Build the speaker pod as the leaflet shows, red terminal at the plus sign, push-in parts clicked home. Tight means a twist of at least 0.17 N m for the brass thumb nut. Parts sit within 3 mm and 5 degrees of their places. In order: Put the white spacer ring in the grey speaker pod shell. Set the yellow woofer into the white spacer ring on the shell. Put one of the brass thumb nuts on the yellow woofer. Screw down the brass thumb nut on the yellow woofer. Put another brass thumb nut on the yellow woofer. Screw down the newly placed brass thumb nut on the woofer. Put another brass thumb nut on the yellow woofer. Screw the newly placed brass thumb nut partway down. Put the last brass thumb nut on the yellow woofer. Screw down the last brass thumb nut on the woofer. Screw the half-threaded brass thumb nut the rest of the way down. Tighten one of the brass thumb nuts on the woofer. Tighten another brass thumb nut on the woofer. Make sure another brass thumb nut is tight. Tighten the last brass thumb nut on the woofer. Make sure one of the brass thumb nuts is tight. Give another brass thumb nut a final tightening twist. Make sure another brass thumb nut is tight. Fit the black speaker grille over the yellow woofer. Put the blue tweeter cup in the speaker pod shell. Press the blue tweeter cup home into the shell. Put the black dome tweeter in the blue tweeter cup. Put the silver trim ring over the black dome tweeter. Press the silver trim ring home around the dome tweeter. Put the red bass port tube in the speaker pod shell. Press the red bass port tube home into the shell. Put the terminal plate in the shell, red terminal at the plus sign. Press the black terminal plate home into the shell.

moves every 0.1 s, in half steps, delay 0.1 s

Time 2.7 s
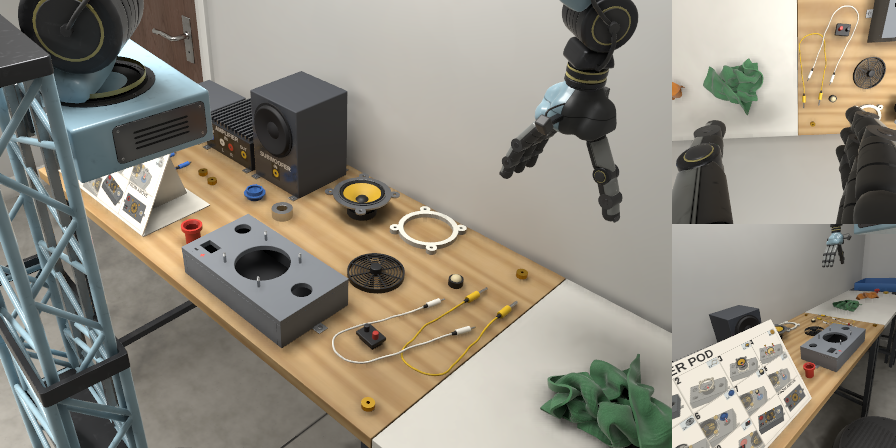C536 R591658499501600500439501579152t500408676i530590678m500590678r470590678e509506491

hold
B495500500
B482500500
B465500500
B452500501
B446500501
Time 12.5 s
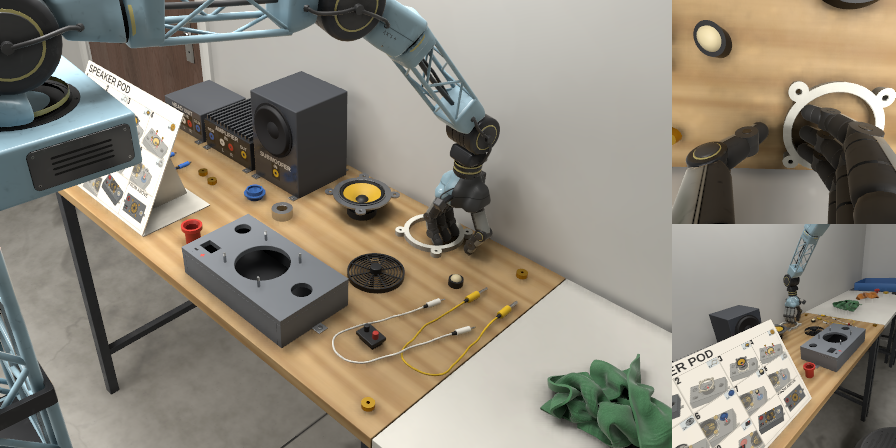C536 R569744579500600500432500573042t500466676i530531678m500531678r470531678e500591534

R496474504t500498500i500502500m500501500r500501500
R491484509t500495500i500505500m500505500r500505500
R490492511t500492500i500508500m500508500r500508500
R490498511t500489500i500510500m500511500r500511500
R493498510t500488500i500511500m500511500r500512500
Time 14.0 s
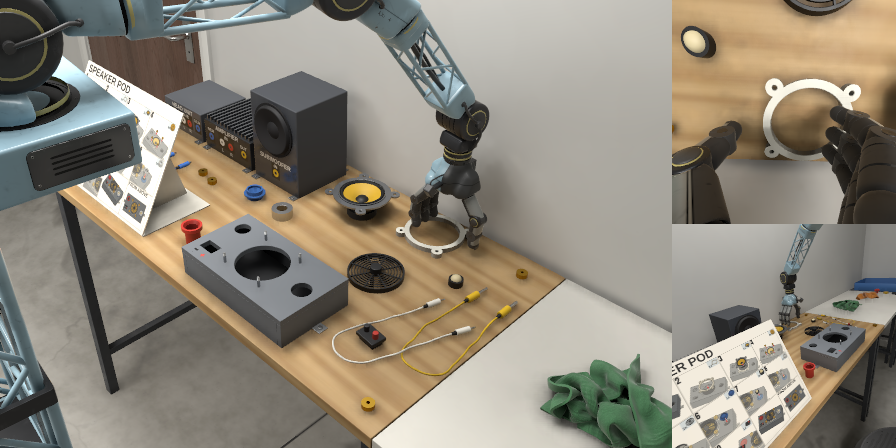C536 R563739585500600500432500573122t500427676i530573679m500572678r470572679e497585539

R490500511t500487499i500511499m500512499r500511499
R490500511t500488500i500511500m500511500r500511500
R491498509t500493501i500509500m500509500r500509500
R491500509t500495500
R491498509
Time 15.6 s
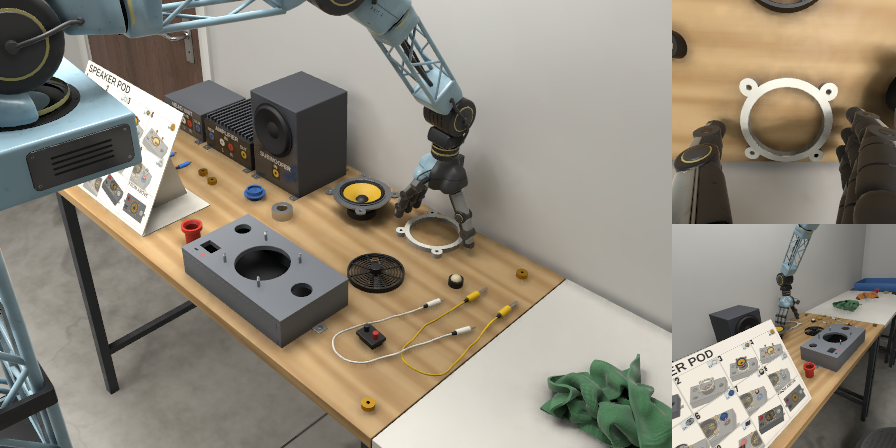C536 R557742591500600500433500574152t500408676i530590678m500591678r470590678e495587544

R500518500t500506500i500495500m500494500r500495500
R500508500t500508500i500492500m500491500r500492500
R500502500t500510500i500490500m500490500r500490500
Rt500510500i500490500m500494500r500490500
Ri500496500m500495500r500497500
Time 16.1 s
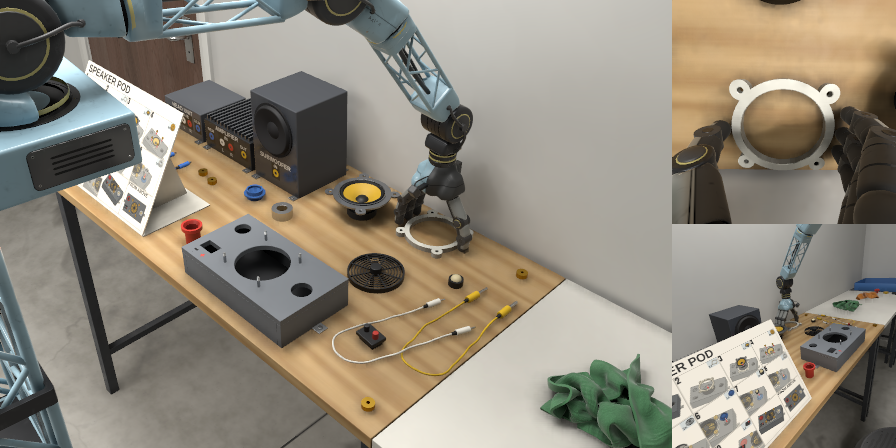C536 R556745591500600500434500575139t500417676i530579678m500580678r470580679e494590544

Rt500496500i500497499m500501500r500497499
Rt500499501i500501500m500496501r500501500
Rt500506503i500497501m500493502r500497501
Rt500517503i500492502m500489502r500492502
Rt500517502i500491501m500490501r500491501
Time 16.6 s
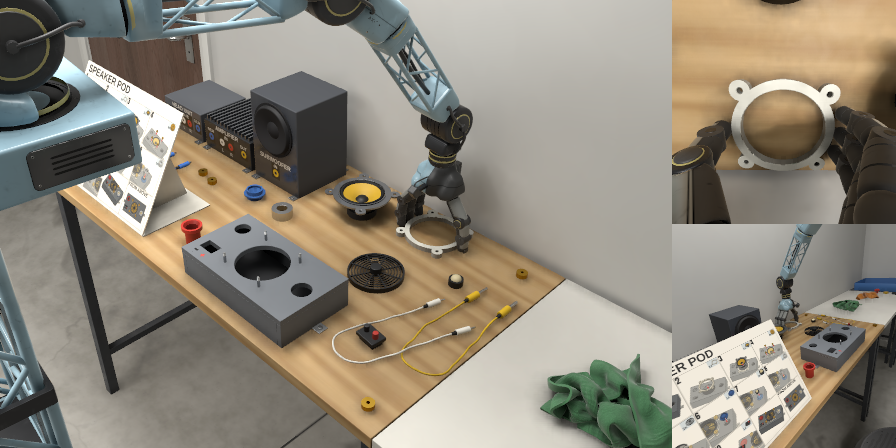C536 R556745591500600500434500575136t500418677i530575679m500578678r470576679e495590544

Rt500515502m500488502r500492501
Rm500486502
Ri500493501
R500492500
R500476500
R495448497
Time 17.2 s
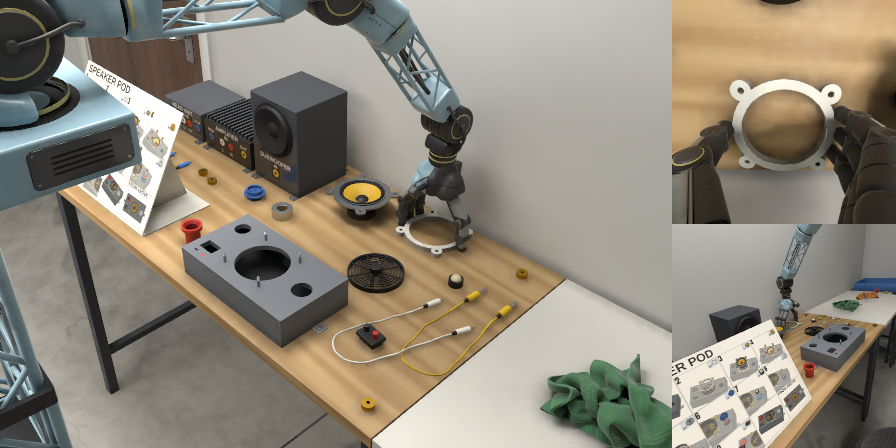C536 R556744591500600501434500575135t500420677i530573679m500578678r470573679e495588544

R485418495e493406505
R467402486e489384508
R442408473
R419424460
R407436454497498501500
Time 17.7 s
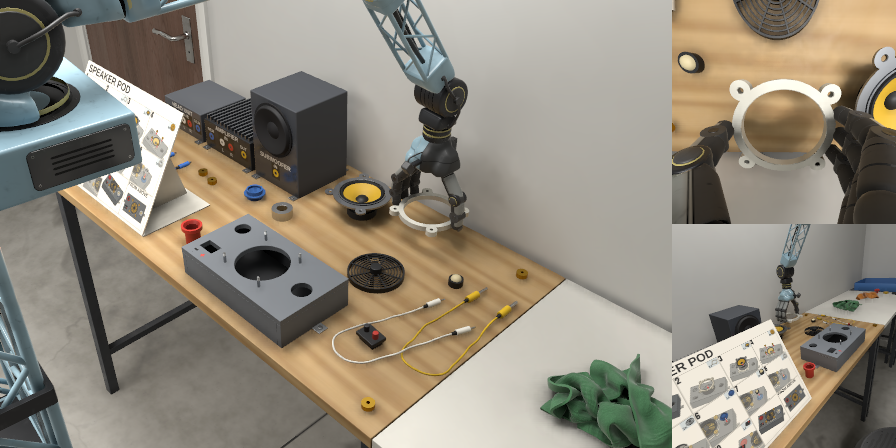C536 R548725587501600501434500575135t500420677i530572679m500578678r470573679e492560544

R401448453
R398456454
R395464450
R397468446
R395474446498498504500
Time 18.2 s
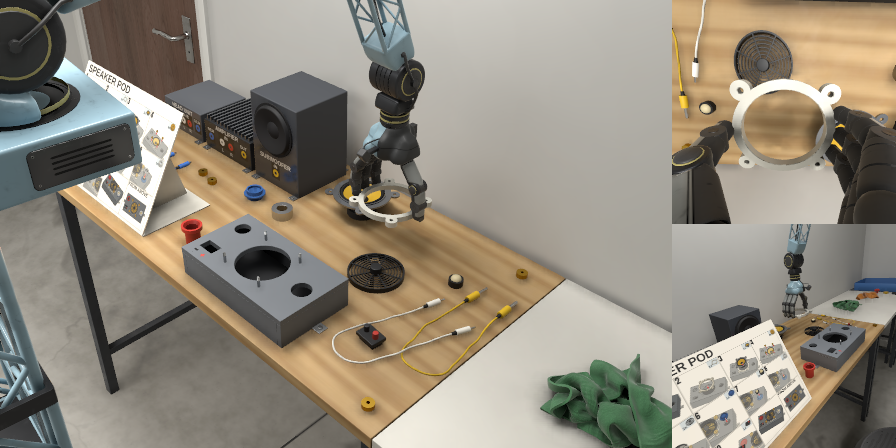C536 R524713575501600500433501574135t500420677i530572679m500578678r470573679e484537543

R394478447
R392482448i500494501r500496500
R392486448
R392488448
R393494446499498502500
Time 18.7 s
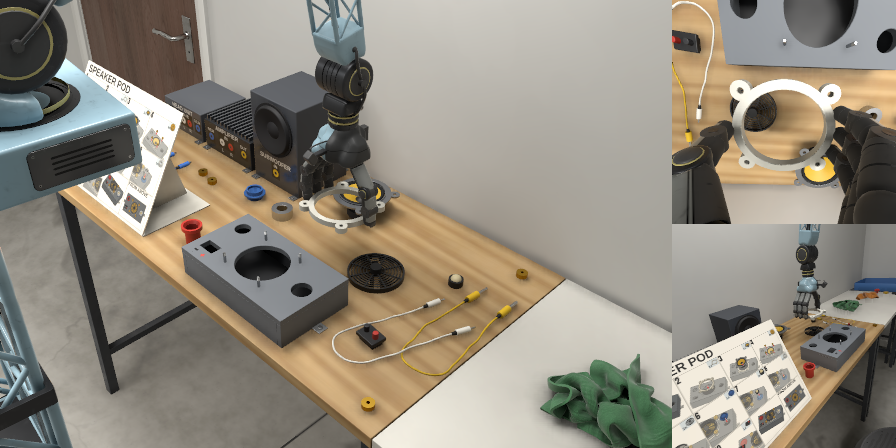C536 R497708562500600500433500574135t500420677i530573679m500578678r470573679e476525544

R394498447
R393506446
R395514450
R399526452e491526531
R421534461499498502500e498538530
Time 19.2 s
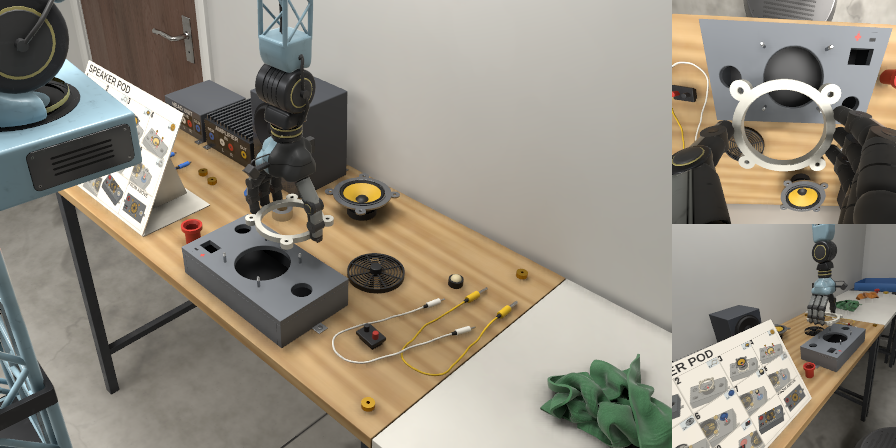C536 R471709549500600500432500573135t500420677i530573679m500578678r470573679e471525550

R451538473e505544525
R479530489e508534515
R493516496
hold
hold
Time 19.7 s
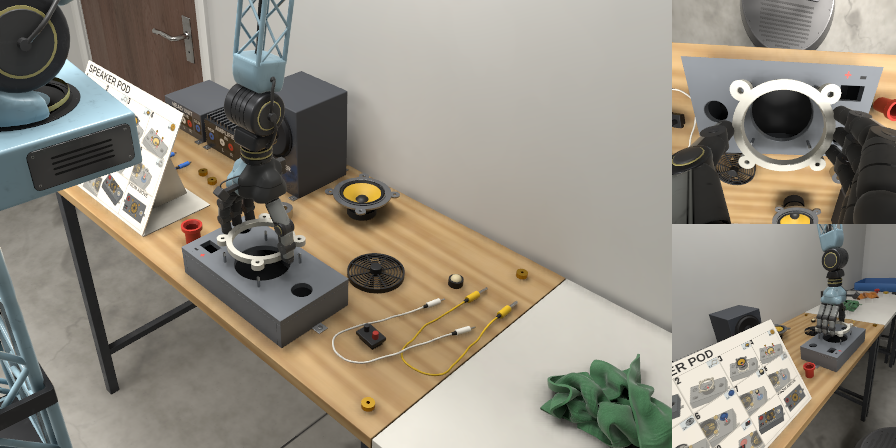C536 R462716544500600499431500573134t500420677i530573679m500578678r470573679e472532554

hold
R501508498
R500516496
R500522496500502500500
R502522496
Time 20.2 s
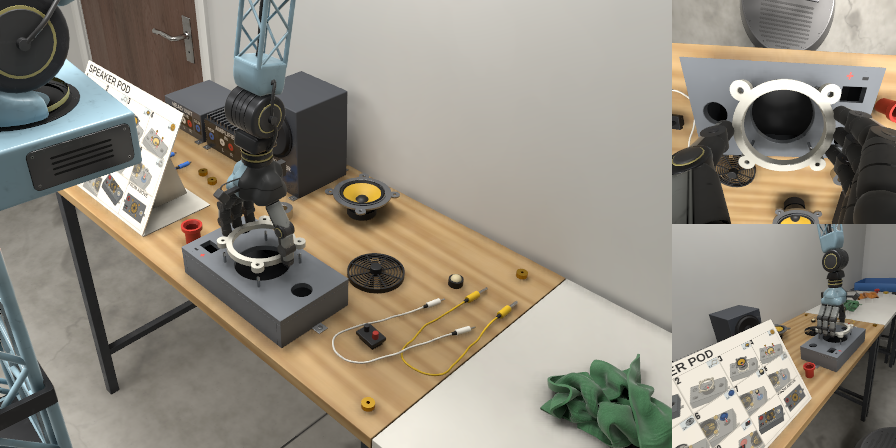C536 R462718544499600499431500573134t500420677i530573679m500578678r470573679e473535554

R501520498
R501518498
R500518500
R500520500
R500524500
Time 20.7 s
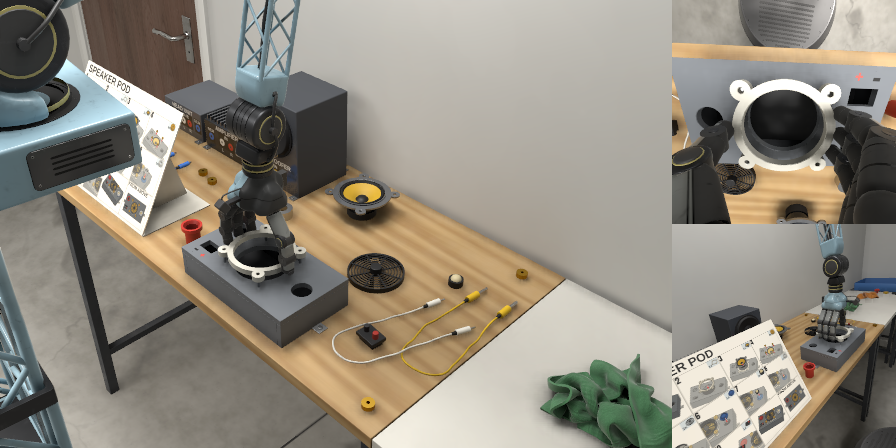C536 R462723543499600499432500573134t500420677i530573679m500578678r470573679e475540556

R500524500
R500516500
hold
R500500500
hold
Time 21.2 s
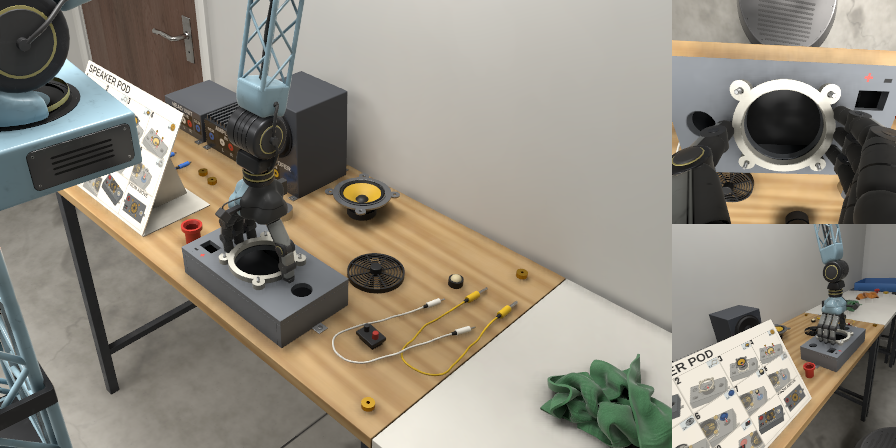C536 R462727543499600500432500573135t500420677i530572679m500578678r470573678e476543556

hold
R500502500t500507501i500497500m500493501r500498500
Rt500501500i500500501m500500501r500501500
Rt500499500i500501500m500501500
R500502500497500501500i500501500m500501500r500501500
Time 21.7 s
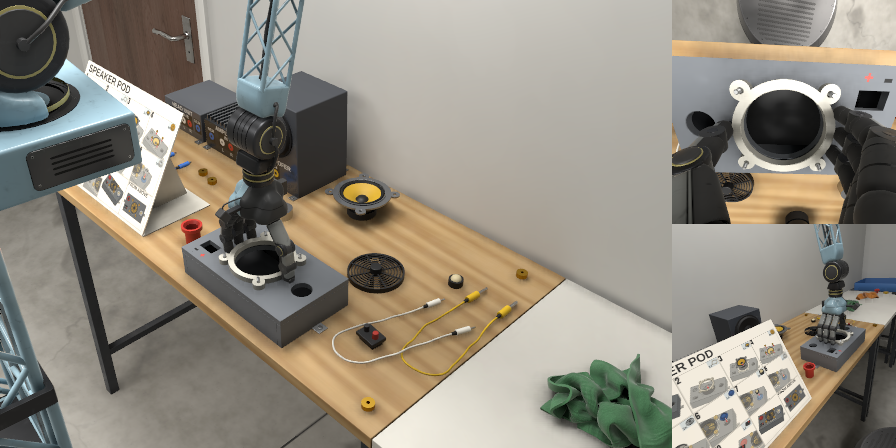C536 R462727543499600500432500573137t500419676i530574679m500580678r470573678e476544556

Rt500499500i500501500r500501500
Rm500501500r500502500
Rt500496500i500505500m500505500r500507500
Rt500492500i500510500m500508500r500513500
Rt500491500i500513499m500509500r500518499
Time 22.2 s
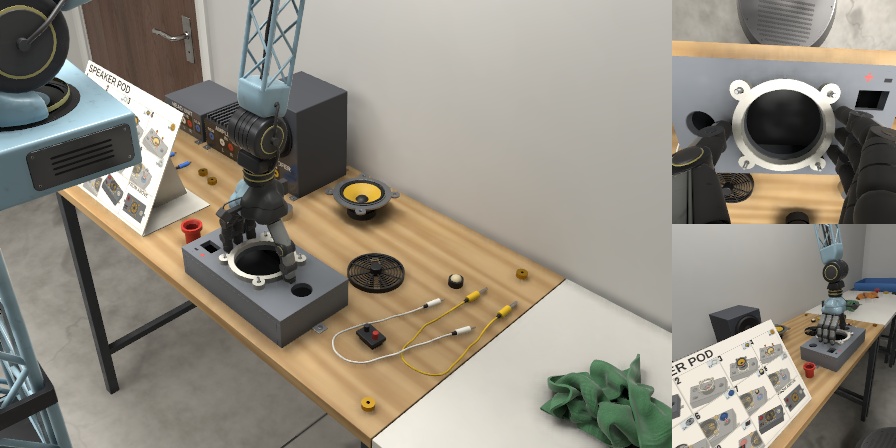C536 R462727543499600499432500573147t500414676i530579679m500585678r470581678e476544556

Rt500490498i500510499r500514498
Rt500495499r500505500
Rt500499500i500502500r500498501
R500490500
R500474500t500502501
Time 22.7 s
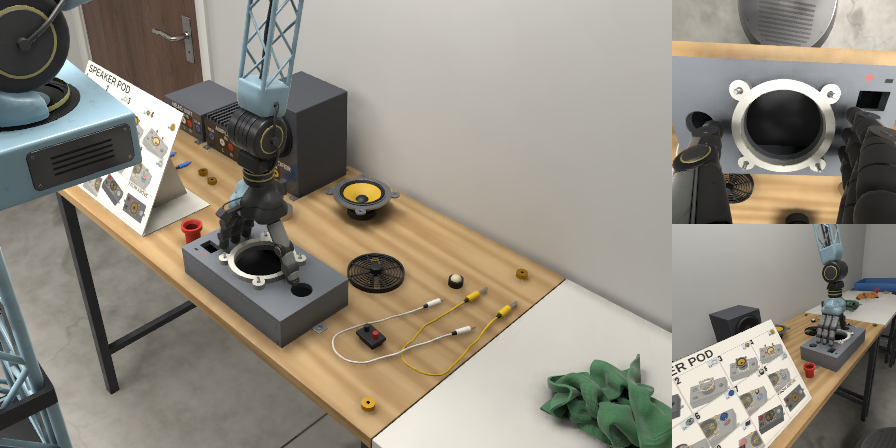C536 R462727543499600499432500573152t500406675i530590678m500591678r470591678e475543557

R507456508
R520446523r500499500
R539446548500502500500
R556456572
R568470588500502500500
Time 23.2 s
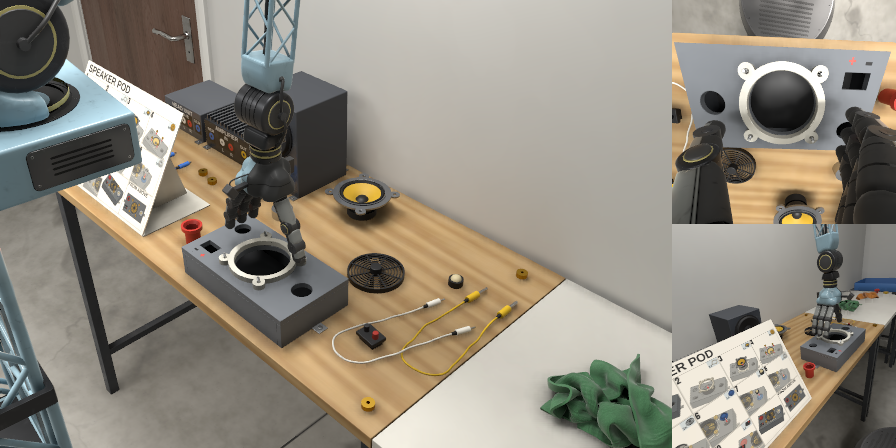C536 R469715552499600499433500574152t500407676i530590678m500590678r470590678e471530554

R573482592500502500500
R573490595501502498500
R573496595501504498500
R573500595e496522518
R575504596e499530520
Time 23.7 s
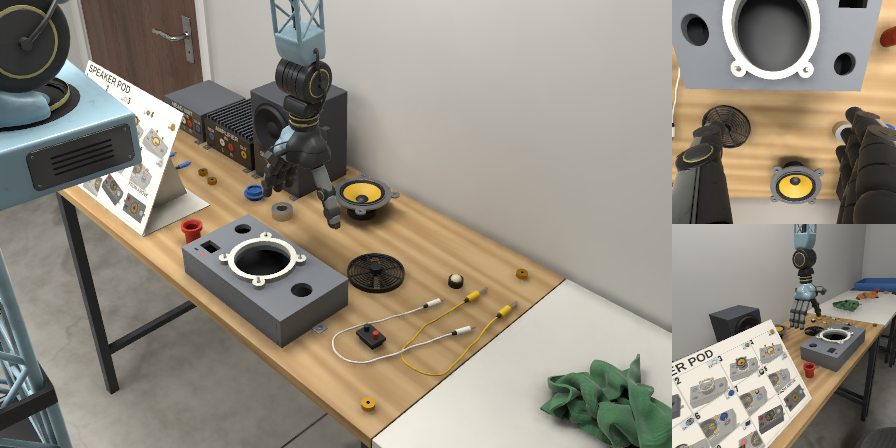C536 R487713575499600499434501575152t500407676i530590678m500590678r470590678e469531556

R575508596503502499500e500538522
R573512595e505544522
R573518592501504498500
R573524592
R570534588501502498500
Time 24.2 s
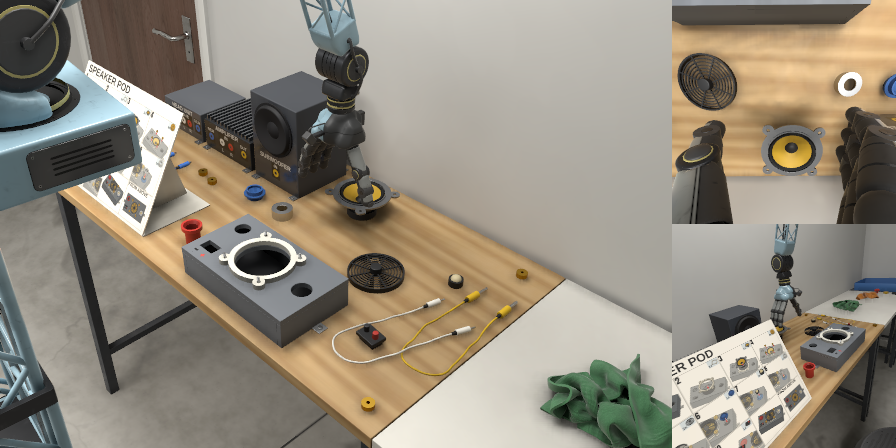C536 R505716599499600499436500577152t500407676i530590678m500590678r470590678e470543563

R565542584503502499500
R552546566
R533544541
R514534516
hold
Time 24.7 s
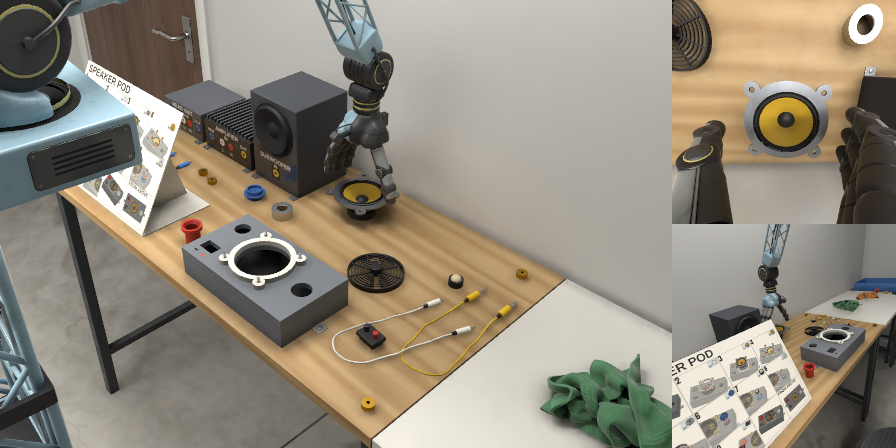C536 R516727613499600499437500577152t500407676i530590678m500590678r470590678e472561566

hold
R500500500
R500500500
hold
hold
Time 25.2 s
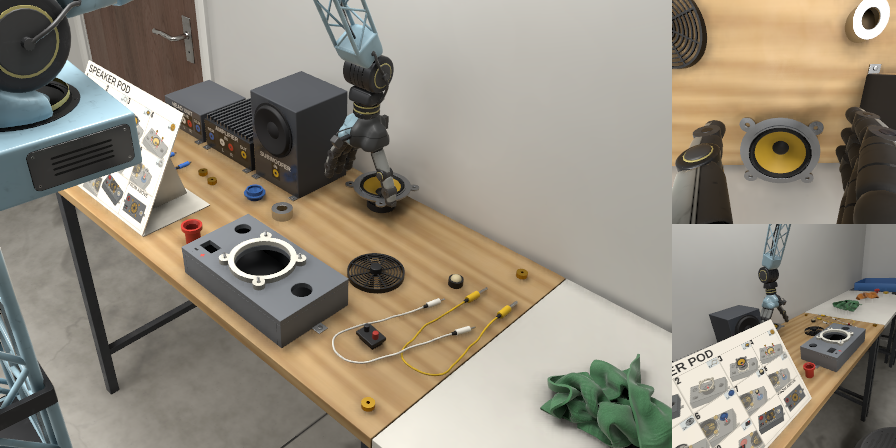C536 R516727614500600500437500577152t500407676i530590678m500590678r470590678e473561566

hold
R502490501
R508480506
R528472521500502500500
R547476532
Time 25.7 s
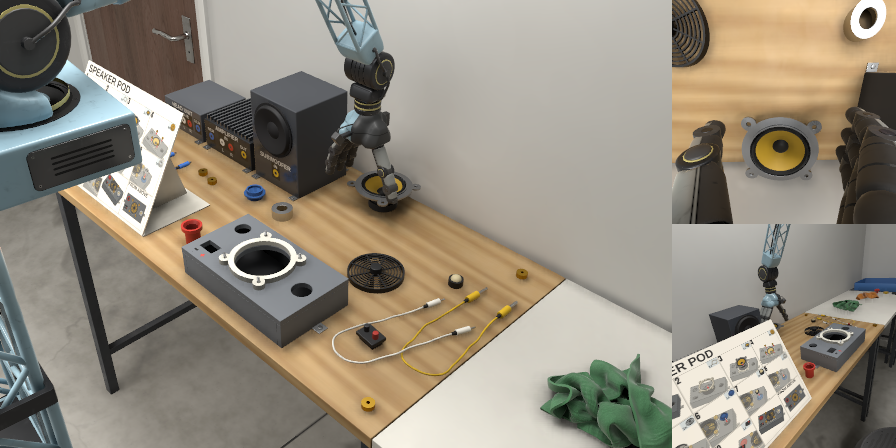C536 R518724615500600500437500578152t500407676i530590678m500590678r470590678e473560566

R558494540
R556514539
R538526528
R520526514
R504516504501500498500
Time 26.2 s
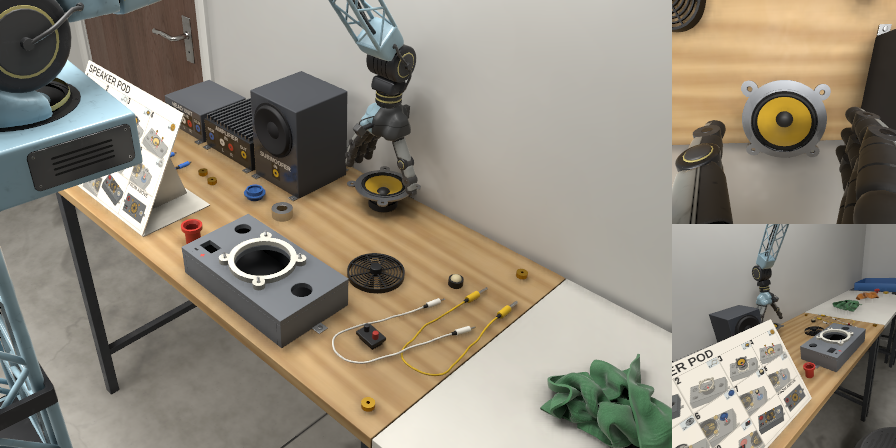C536 R529726623499600500437500578152t500407676i530590678m500590678r470590678e475572566

hold
hold
R499500497
hold
R500506500
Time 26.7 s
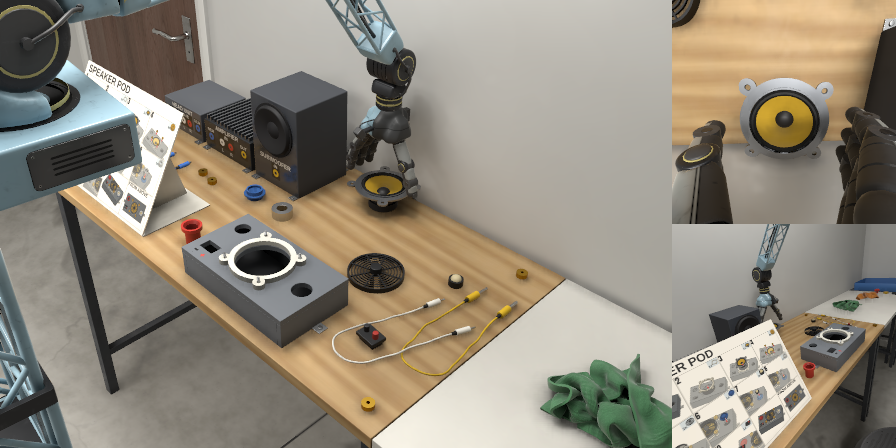C536 R529727623500600500437500578152t500407676i530590678m500590678r470590678e475572566

R499518502
R497530501
R497534501
R500526500t500504500i500496500m500495500r500496500
R500514500t500507500i500493500m500492500r500493500
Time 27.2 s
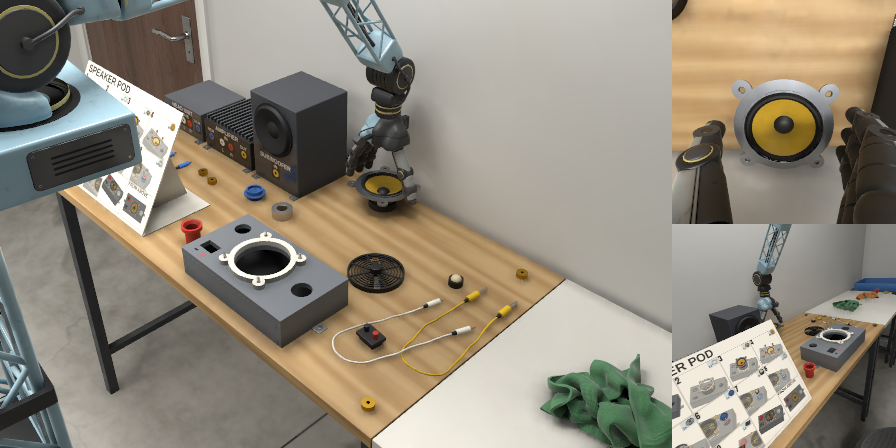C536 R529733623500600500437500578152t500408676i530589678m500589678r470589678e475578566

Rt500510500i500490500m500490500r500490500
Rt500510500i500490500m500490500r500490500
Rt500509500i500496500m500495500r500496500
Rt500504500i500496500m500499500r500496500
Rt500499501i500500501m500497501r500500501
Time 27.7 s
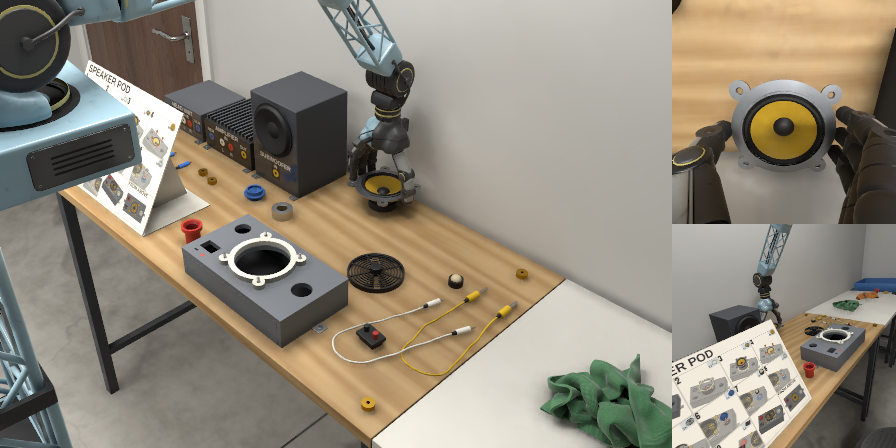C536 R529734623500600500437500578137t500419676i530577678m500579678r470577678e476579566

Rt500504503i500497501m500493502r500497501
Rt500511504i500494501m500490502r500494501
Rt500513503
Rt500515502i500493500m500489501r500493500
Rm500488502
Ri500494501m500487502r500494501
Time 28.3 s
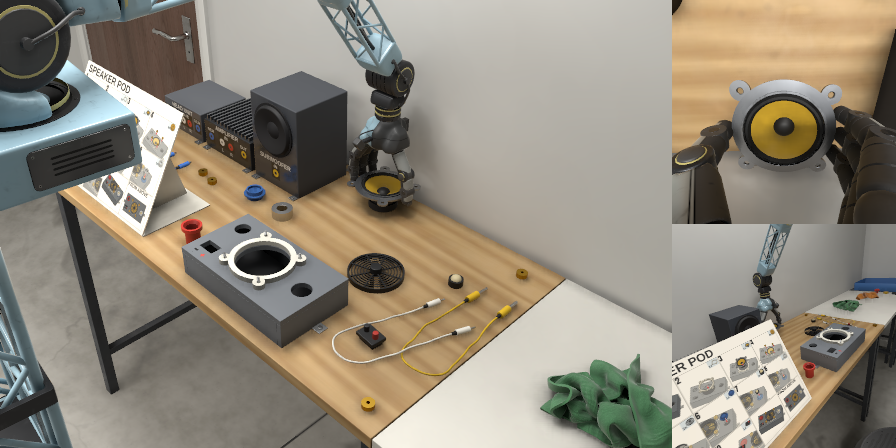C536 R528734623500600500437500578135t500420677i530573679m500578678r470573679e475578567

R500498500t500514502i500494501r500494501
R499484497
R496468494e493462501
R480444477
R461426456500498500500
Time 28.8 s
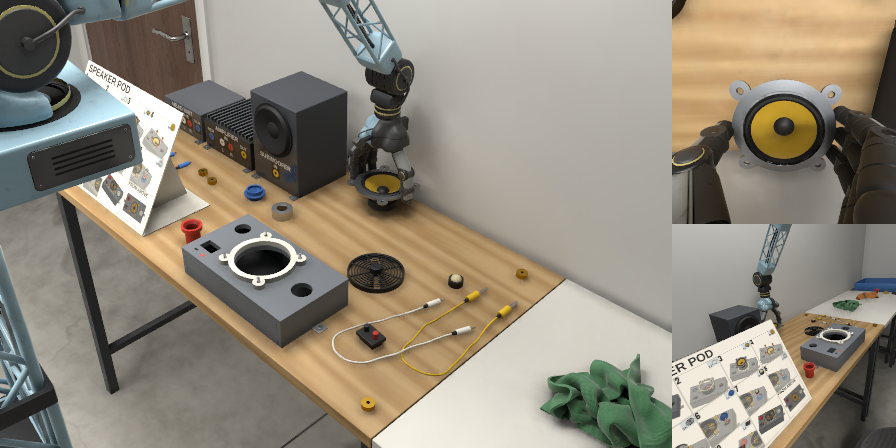C536 R528731622500600500437500578135t500420677i530573679m500578678r470573679e474572567

R445424435
R437434424
R431448419499498502500
R429454418499496502500
R428458415
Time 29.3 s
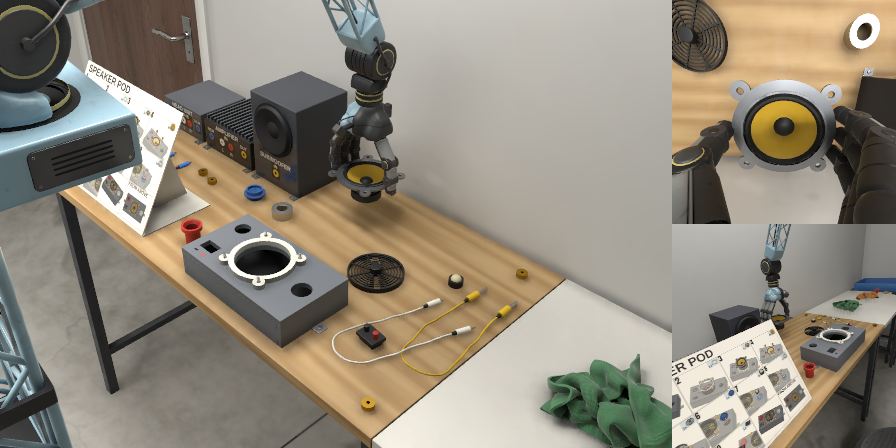C536 R514716605501600501436500577135t500420677i530573679m500578678r470573679e472545561

R429460413
R428464415497498501500
R427468414
R427472414499498502500
R428474411499498502500
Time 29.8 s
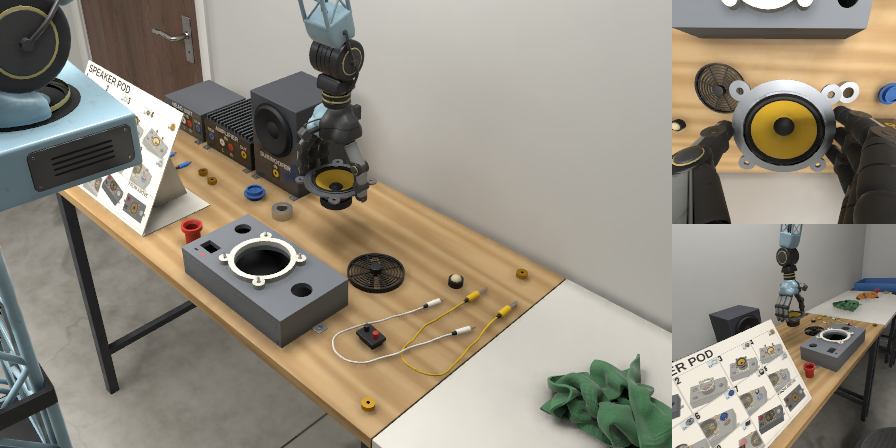C536 R496708584501600500435500576135t500420677i530573679m500578678r470573679e468528555

R428476411
R426478412499496502500
R423482412
R426488412
R427496412497498501500
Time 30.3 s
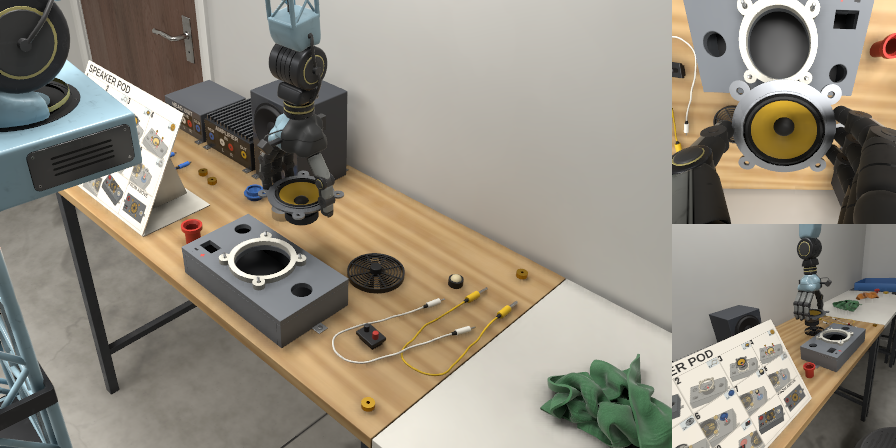C536 R478703562500600501433500574135t500420677i530573679m500578678r470573679e466518549

R427504412
R435520425e514522503
R452534440500498500500e526542506
R475556465
R488568487
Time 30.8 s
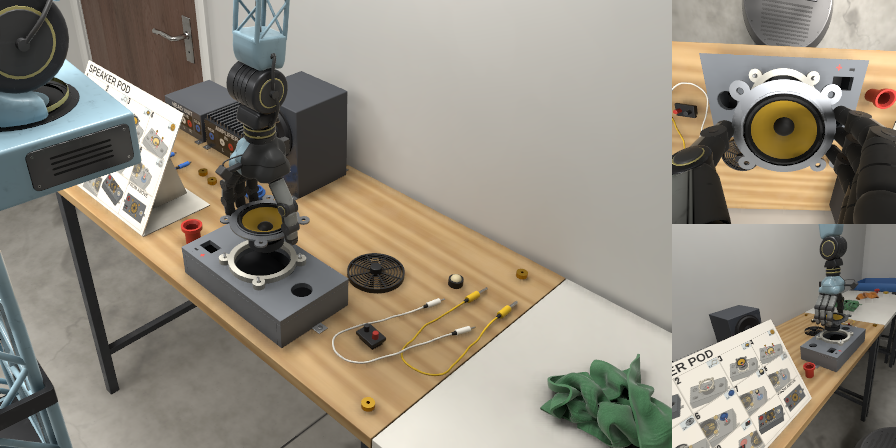C536 R463708543501600500432500573135t500420677i530573679m500578678r470573679e470525551

R497564501
R499546502
R501522498
hold
R500496500
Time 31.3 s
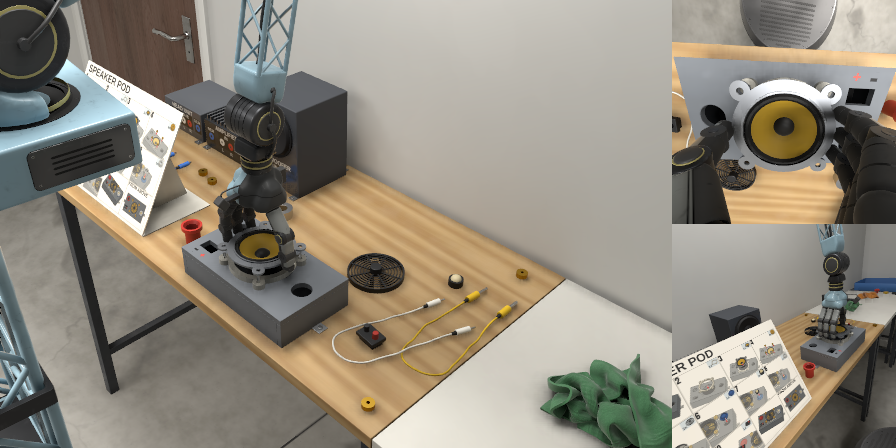C536 R462721543500600500431500573135t500420677i530573679m500578678r470573679e474537555

hold
hold
R500504500
R499510502500502500500
R499514502
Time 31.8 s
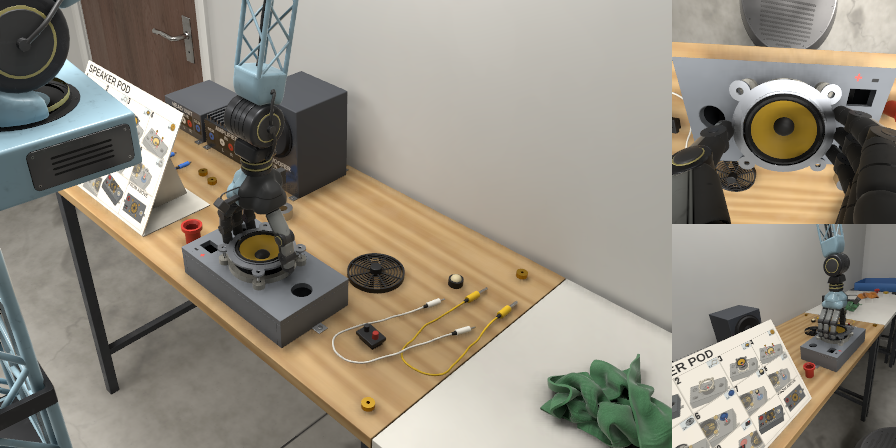C536 R462722543500600500432500573135t500420677i530573679m500578678r470573679e474538555

R501514503
R500516500
R498516499
R500510500
hold
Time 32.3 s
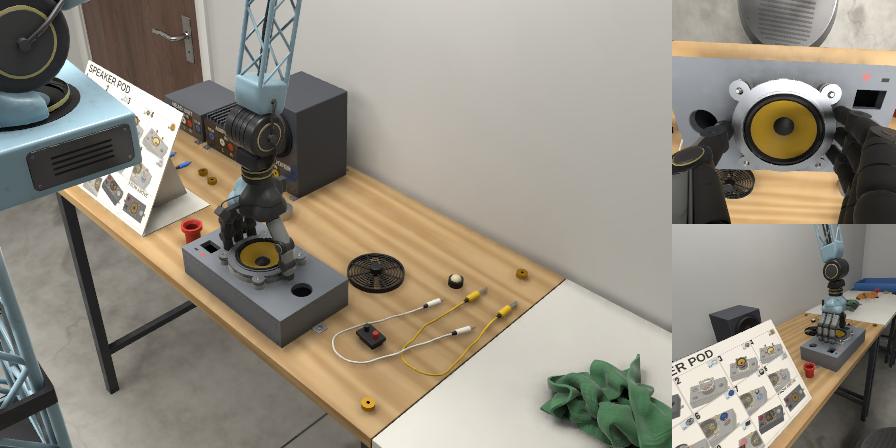C536 R462726543500600500432500573134t500420677i530572679m500578678r470572679e475543557

hold
R500500500t500510502i500495501m500490502r500495501
R500502500t500503500i500498500m500497500r500499500
Rt500499500i500501500m500501500r500501500
hold
